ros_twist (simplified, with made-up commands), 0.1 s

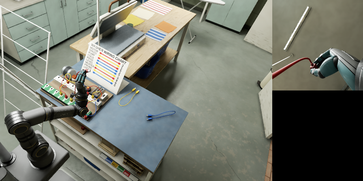R 416 -60 1426, 85 24 47, -47 -5 88, 12, tips 13 25 104, 17 50 106, 4 50 105. Base. Camera -148 -627 2156, 62 27 -73, 51 -85 12

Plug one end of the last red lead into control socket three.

twist: {linear: {x: -0.001, y: -0.004, z: 0.000}, angular: {x: 0.00, y: 0.00, z: 0.00}}
gripper: {position: 0.000}
thumb: {thumb_x: 0.000, thumb_y: 0.000, thumb_z: 0.000}
index: {index_x: 0.000, index_y: 0.000, index_z: 0.000}
middle: {middle_x: 0.000, middle_y: 0.000, middle_z: 0.000}
cmd_vel: {linear: {x: -0.022, y: 0.184}, angular: {z: 0.00}}
